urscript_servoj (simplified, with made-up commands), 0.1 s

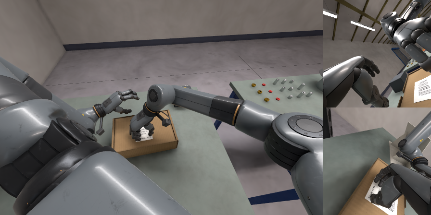R joints 88 -2 -91 66 -60 59 115, 287 264 105, 6 -13 -99, -73 67 -13, 32, tips 16 23 123, 26 74 125, 6 70 124, -15 71 121. L joints 12 117 -86 132 80 75 -10, 371 405 149, 77 -27 -58, -55 16 -82, 67, tips 17 4 122, 27 -79 124, 6 -80 124, -13 -40 66. Torso joints 646. Base. Head 36 50. Camera 112 44 617, 52 38 -77, 59 -81 0
right: servoj([1.5416, -0.0320, -1.5808, 1.1439, -1.0550, 1.0334, 2.0135])
right: rq_move(170)
right: set_thumb([0.016, 0.023, 0.123])
right: set_index([0.026, 0.074, 0.125])
right: set_middle([0.006, 0.070, 0.124])
right: set_ring([-0.015, 0.071, 0.121])
left: servoj([0.2042, 2.0386, -1.5089, 2.2965, 1.3957, 1.3090, -0.1689])
left: rq_move(78)
left: set_thumb([0.017, 0.004, 0.122])
left: set_index([0.027, -0.079, 0.124])
left: set_middle([0.006, -0.080, 0.124])
left: set_ring([-0.013, -0.040, 0.066])
set_torso([0.646])
set_base([0.000, 0.000, 0.0000])
set_head([0.6282, 0.8742])

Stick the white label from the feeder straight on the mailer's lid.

right: servoj([1.5673, -0.0444, -1.6209, 1.1457, -1.0171, 1.0007, 2.0090])
right: rq_move(161)
right: set_index([0.026, 0.079, 0.127])
left: servoj([0.2742, 2.1052, -1.4671, 2.3533, 1.6044, 1.2479, -0.1999])
left: rq_move(98)
left: set_thumb([0.016, -0.007, 0.123])
left: set_index([0.026, -0.080, 0.124])
set_head([0.6271, 0.8742])
